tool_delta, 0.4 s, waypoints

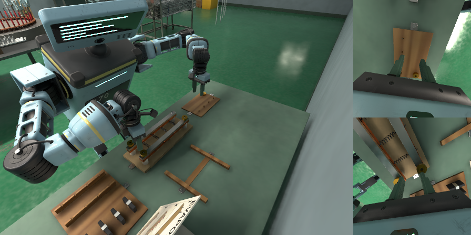R -171 568 509, 0 100 0, 56 0 -83, 41. L 109 573 896, 0 100 0, -71 0 71, 41. Base. Camera 674, -1 65 76, 100 2 0

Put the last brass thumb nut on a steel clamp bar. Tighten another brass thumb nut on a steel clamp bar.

R495486498500499404500 L416532504500500419500 B500500500
